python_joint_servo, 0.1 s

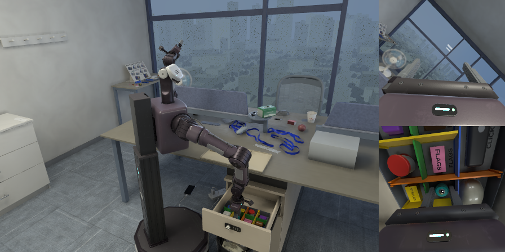R joints 61 46 -125 84 -33 -15 1, 349 -287 21, 0 0 -100, -81 -58 0, 37. L joints 78 57 -1 133 -2 -108 56, 295 441 999, 56 77 30, 46 -60 65, 110. Torso joints 595. Base. Camera -390 -1376 1179, 35 86 -38, 92 -40 -5
right.servo_j([1.069, 0.799, -2.173, 1.469, -0.572, -0.263, 0.024])
right.gripper.move(0.037)
left.servo_j([1.359, 1.003, -0.012, 2.319, -0.028, -1.890, 0.982])
left.gripper.move(0.110)
torso.move(0.595)
base.move(0.000, 0.000, 0.000)

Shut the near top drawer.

right.servo_j([1.075, 0.807, -2.173, 1.480, -0.577, -0.266, 0.025])
